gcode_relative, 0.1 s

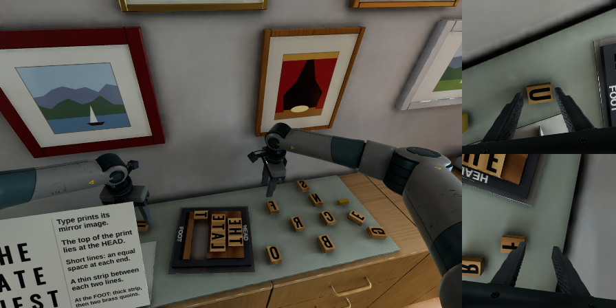R 712 -280 82, 9 1 -100, 100 -1 9, 51. L 678 207 60, 7 -1 -100, -22 -98 0, 62. Base. Camera 167 -18 718, 77 -16 -62, -20 -98 0

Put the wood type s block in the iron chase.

T1 G91 G1 X4.1 Y-26.1 Z-0.4 A0.0 B-0.6 C0.9 S53.6
